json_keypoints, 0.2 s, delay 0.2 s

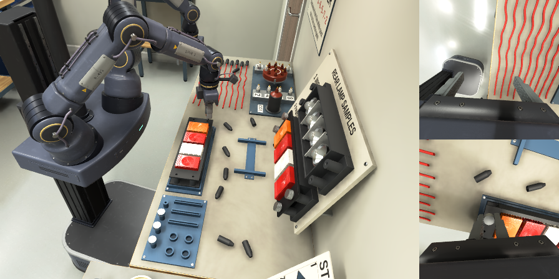R 408 178 94, 0 0 -100, 49 -87 0, 21. L 229 459 130, 0 0 -100, 99 16 0, 104. Base. Camera 681 -679 773, -22 71 -67, 95 31 2
{"right": {"points": [407.8, 177.8, 213.7, 398.0, 195.6, 93.7, 417.7, 160.1, 93.7]}, "left": {"points": [229.2, 459.3, 250.1, 290.6, 469.3, 130.2, 168.2, 449.0, 130.0]}, "base": [0.0, 0.0, 0.000]}

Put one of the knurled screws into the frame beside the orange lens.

{"right": {"points": [404.7, 176.0, 210.1, 400.0, 184.7, 90.1, 409.7, 167.2, 90.1]}, "left": {"points": [229.0, 459.2, 250.0, 290.5, 469.4, 130.1, 168.1, 449.1, 129.8]}, "base": [0.1, 0.0, 0.000]}
